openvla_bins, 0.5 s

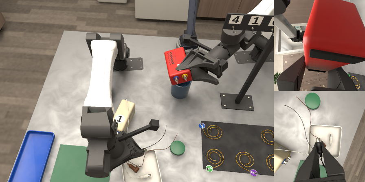R 11 186 789, 38 53 76, 40 65 -65, 12. L 142 -58 836, -76 63 -19, 31 60 74, 50. Camera 850, -1 -57 -82

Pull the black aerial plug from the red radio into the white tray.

128 128 128 128 128 128 23 110 127 106 152 72 160 135
